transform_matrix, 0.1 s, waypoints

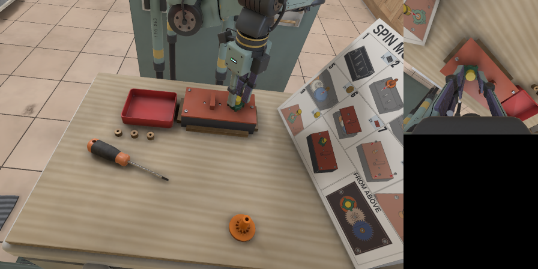R 549 188 96, 0 0 -100, 75 -66 0, 28. Base. Camera 1032 135 516, -63 -3 -78, -14 99 7
matrix: 0.663 0.749 -0.001 0.549 0.749 -0.663 0.000 0.188 -0.001 -0.001 -1.000 0.096; gripper: 0.028
base: 0.000 0.000 0.000

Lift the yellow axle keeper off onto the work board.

matrix: 0.670 0.743 0.003 0.549 0.743 -0.670 -0.001 0.188 0.001 0.003 -1.000 0.090
base: 0.000 -0.001 0.000
